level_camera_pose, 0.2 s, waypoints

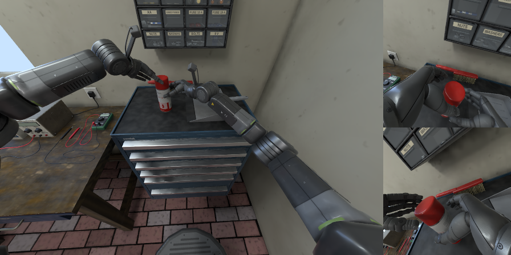R -113 307 579, -92 38 9, 10 0 99, 85, tips 15 -3 124, 21 96 125, 4 98 125, -12 98 122, -28 100 105. L -159 237 569, 60 70 38, 54 -1 -84, 85, tips 15 3 125, 21 -96 125, 4 -98 125, -12 -98 122, -28 -100 105. Camera 416, 0 69 72, 100 0 0
R472577395408538509510500599085t500500500i500500500m500500500r500500500l500500500 L460559392560570538554499416085t500500500i500500500m500500500r500500500l500500500

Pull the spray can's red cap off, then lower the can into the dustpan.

R466579395408538509510500599076t500506500i500495500m500495500r500495500l500498501 L464563394560570539554500416078t500496500i500505500m500505500r500505500l500503501
